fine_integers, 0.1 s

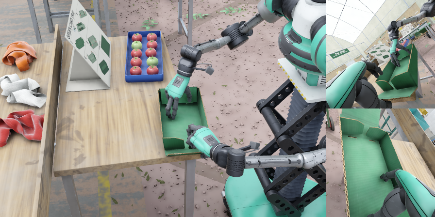R 476 -61 26, -11 -11 -99, 76 63 -15, 96, tips 17 -6 123, 24 105 124, 6 107 125, -10 40 66, -21 39 60. L 476 222 85, 23 -56 -80, -31 74 -60, 67, tips 15 -5 124, 24 -87 125, 7 -87 125, -10 -40 66, -21 -39 60. Base. Camera 729 1178 1003, -11 -78 -61, -99 16 -2
47556,-6150,2584,-13064,-27911,2242,9600,1672,-608,12304,2376,10540,12443,627,10659,12495,-978,3991,6611,-2139,3920,5985,47599,22154,8549,-5618,28120,-9449,6684,1507,-524,12411,2416,-8670,12520,683,-8745,12511,-974,-4026,6622,-2147,-3908,5972,0,0,0

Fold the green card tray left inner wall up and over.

47386,-6702,1040,-12957,-27526,2945,9564,1659,-685,12353,2367,10581,12414,357,10731,12659,-1056,3997,6611,-2091,3947,5945,48246,18683,10594,-6745,28566,-7385,6525,1499,-665,12426,2368,-8660,12520,604,-8732,12520,-975,-4024,6651,-2126,-3899,6001,4,-18,0
